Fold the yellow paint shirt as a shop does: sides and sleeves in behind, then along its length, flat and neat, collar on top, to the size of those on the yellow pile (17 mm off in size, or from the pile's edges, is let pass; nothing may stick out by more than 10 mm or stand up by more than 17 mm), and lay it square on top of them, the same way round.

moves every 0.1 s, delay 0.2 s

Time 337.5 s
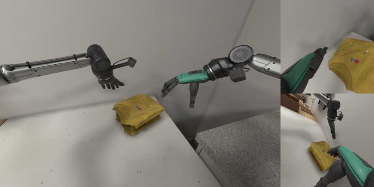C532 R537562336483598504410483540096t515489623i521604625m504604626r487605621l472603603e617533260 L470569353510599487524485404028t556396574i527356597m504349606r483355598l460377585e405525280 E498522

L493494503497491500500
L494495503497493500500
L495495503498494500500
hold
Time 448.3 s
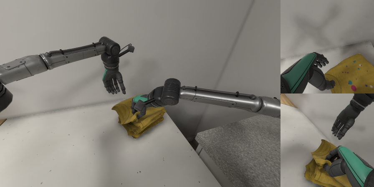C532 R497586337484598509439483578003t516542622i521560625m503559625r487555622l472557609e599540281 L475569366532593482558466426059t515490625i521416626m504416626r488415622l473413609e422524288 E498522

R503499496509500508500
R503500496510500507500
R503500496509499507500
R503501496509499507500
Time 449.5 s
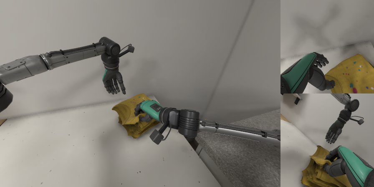C532 R499586335462585537447448567002t516542622i521560625m503560625r487555622l472557609e609552269 L475569367532593482558466426059t515490625i521416626m504416626r488415622l473413609e422524288 E498522

hold
L503500502501500501500t500498500i500502500m500503500r500503500l500503500
L507500505502500501500t500493500i500508500m500509500r500508500l500508500
L510501507503500502500t500499500i500501500m500501500r500506500l500506500
L511502507503500502500t501493499i500503499m500501499r500505500l500505500
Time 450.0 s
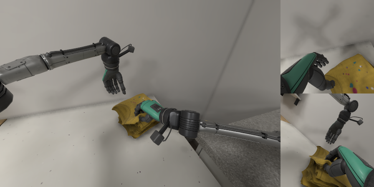C532 R499586334462585537447447567002t516542622i521560625m503560625r487555622l472557609e609552269 L475569367531593483559467426057t515489625i521417626m504418626r488417622l473415609e424524289 E498522

L511505507504500502500t500499500i500503500m500503500r500502500l500501500
L511506508504500502500t500496500i500505500m500505500r500504500l500504500
L510508507505500503500t500496500i500505500m500505500
L510510506505500503500t500497500i500501500m500501500
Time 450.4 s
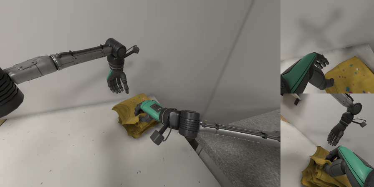C532 R499586334462585537447447567002t516542622i521560625m503560625r487555622l472557609e609552269 L479570370529595487559472425047t515484624i521422625m504423625r488423622l473421609e428525290 E498522

L507512504505500503500t501489498i500505499m500503499
L505513502504500502500t500498500i500501500m500501500e503500501
L503514501504500502500t500492499i500505500m500503500e500501500
L501515500t499504501i500499501m500500501
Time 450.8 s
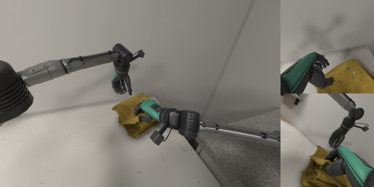C532 R499586334462585537447447567002t516542622i521560625m503560625r487555622l472557609e609552269 L483575373524597493561479423034t516476624i521427625m504426625r488426622l472424609e431526291 E498522

L500517499
L499517499i500498500m500499500
L500515500
L500513500t501500500i500501500m500501500r500501500l500501500
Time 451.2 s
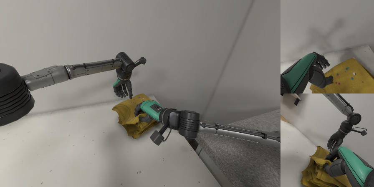C532 R499586335462585537447447567002t516542622i521560625m503560625r487555622l472557609e609552269 L483581373523597496561482423036t515478625i521427626m504427626r488426622l472424609e430528291 E498522

L501509499502500501500m500501500
L501507498503500502500t500497500i500503500m500503500r500503500l500502500
L501504498t500494499m500501499r500506500l500506500
L501502498501500501500t500498500i500503500m500502500r500502500l500501500
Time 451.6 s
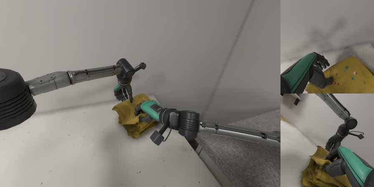C532 R499586335462585537447447567002t516542622i521560625m503560625r487555622l472557609e609552269 L483586373522597497561484422036t515479625i521428626m504428625r488427622l472425609e430530291 E498522

L501501498t500498500m500501500r500505500l500505500
L502500498t501490498i500506499m500503500r500504500l500504500
L502500497499500499500t501481495i500510497m500506498r500505500l500505500
L502500497498500498500t502480494i500511497m500507498r500503500l500504500
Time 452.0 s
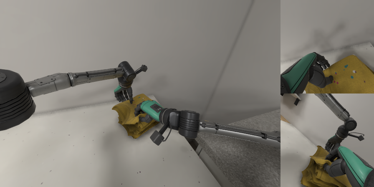C532 R499586335462585537447447567002t516542622i521560625m503560625r487555622l472557609e609552269 L484587373521598499561486422029t515475624i521431626m504430625r488433622l472430609e430530291 E498522

L501500498497500498500m500506499r500503500l500503500
L501499498497500498500i499505499r500503500l500503500
L502499498497500498500t501492498i499506499m500503500r500503500l500503500
L501499498496499497500m500503499r500503500
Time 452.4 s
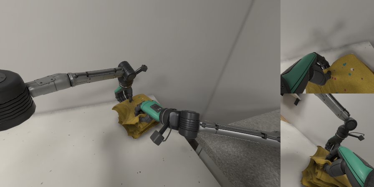C532 R499586335462585537447447567002t516542622i521560625m503560625r487555622l472557609e609552269 L485588372523597496561482423006t516459620i521440623m504437624r488437622l472435609e430531291 E498522

L501500498496500497500t501491497i500507498m500504499r500503500l500502500
L502500498497500497500t501490496i500508498m500504499r500503500l500503500
hold
Lt501489496m500504499r500502500
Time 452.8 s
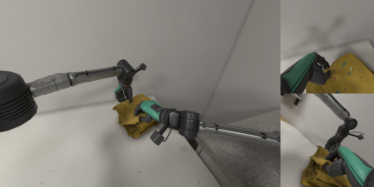C532 R499586335462585537447447567002t516542622i521560625m503560625r487555622l472557609e609552269 L485588371527596491560476424005t516459621i521440624m504439624r488440622l472438609e430531291 E498522

Li500509497l501501500
Lm500504499r500502500l501501500
Lt501488495l500502500
Li499509497m501504499
Lr500502499
hold
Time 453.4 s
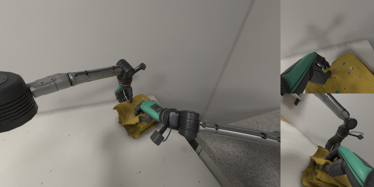C532 R499586335462585537447447567002t516542622i521560625m503560625r487555622l472557609e609552269 L486587371528596490560475424004t516459622i521441624m504440624r488443622l472442609e430532291 E498522

Lt501487495i500510497m500504499
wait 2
Lt501486495m500505499l500501500
Li499510497r500502500
L500500500499500500500m500505498
R501500499 L500500500498500499500t501485494i499511496m500505498r500502500l501501500
R501500499501500501500 L500500499497500498500i499512496m500506498r500502500
R501501500502500501500 L500499499496500496500
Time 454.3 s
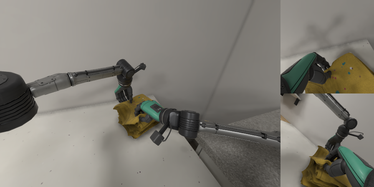C532 R499586335462585537447447567002t516542622i521560625m503560625r487555622l472557609e609552269 L486587371528595490560474424003t516460622i521441625m504441625r487445622l472443609e430532291 E498522

R501501500502500502500 L500498500494500494500l500501500
R500501500502500502500 L500498500492500492500t501484494r500502499
R500501499503500502500 L500498500491499492500
R500501499503500502500 L500499500491499491500
